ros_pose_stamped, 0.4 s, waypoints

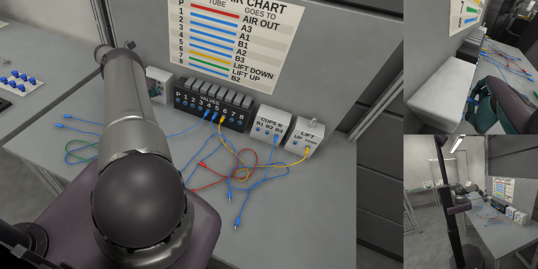R 595 368 929, 36 -3 -93, -6 -100 1, 0, tips 16 36 105, 19 58 108, 6 45 63, -10 43 56, -22 42 51. Base. Camera -36 -107 1584, 61 22 -76, 42 -91 7
pose: {position: {x: 0.5949, y: 0.3683, z: 0.9294}, orientation: {x: 0.983, y: -0.030, z: 0.182, w: 0.008}}
gripper: {position: 0.0004}
thumb: {thumb_x: 0.0157, thumb_y: 0.0360, thumb_z: 0.1048}
index: {index_x: 0.0186, index_y: 0.0577, index_z: 0.1077}
middle: {middle_x: 0.0065, middle_y: 0.0451, middle_z: 0.0626}
ring: {ring_x: -0.0100, ring_y: 0.0432, ring_z: 0.0560}
little: {little_x: -0.0219, little_y: 0.0418, little_z: 0.0507}
base: {forward: 0.0000, left: 0.0000, turn_left: 0.000}

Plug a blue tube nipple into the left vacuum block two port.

pose: {position: {x: 0.5934, y: 0.3686, z: 0.9296}, orientation: {x: 0.983, y: -0.029, z: 0.182, w: 0.008}}
gripper: {position: 0.0120}
thumb: {thumb_x: 0.0160, thumb_y: 0.0273, thumb_z: 0.1047}
index: {index_x: 0.0172, index_y: 0.0680, index_z: 0.1071}
middle: {middle_x: 0.0065, middle_y: 0.0441, middle_z: 0.0676}
ring: {ring_x: -0.0100, ring_y: 0.0427, ring_z: 0.0590}
little: {little_x: -0.0214, little_y: 0.0398, little_z: 0.0527}
base: {forward: 0.0003, left: 0.0001, turn_left: 0.000}
